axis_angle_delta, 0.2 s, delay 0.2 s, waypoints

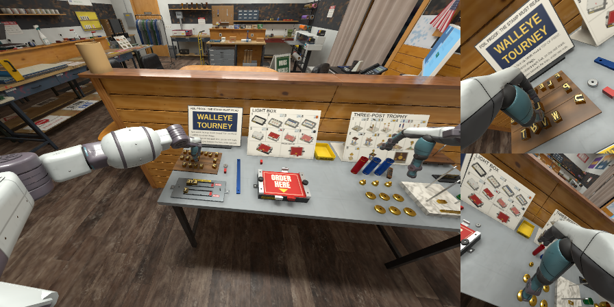R 621 -560 291, 0 0 -100, 100 0 0, 119, tips 21 -14 152, 30 130 154, 6 130 155. L 764 282 73, 0 0 -100, -100 3 0, 7, tips 21 -38 153, 24 -77 155, 9 -54 82. Base. Head 7 42. Camera 136 10 688, 74 9 -67, 12 -99 0

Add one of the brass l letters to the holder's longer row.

right position: -0.1 0.1 0.1; rotation: -0.80 -0.59 -0.04 0.1; thumb: 0.0 0.0 0.0; index: 0.0 0.0 0.0; middle: 0.0 0.0 0.0
left position: -11.2 -3.5 0.5; rotation: 0.03 0.04 -1.00 1.8; gripper: 0.0; thumb: 0.2 -1.5 -0.4; index: 0.2 1.4 -0.5; middle: 0.0 0.0 -0.1
base: 0.0 0.0 0.0
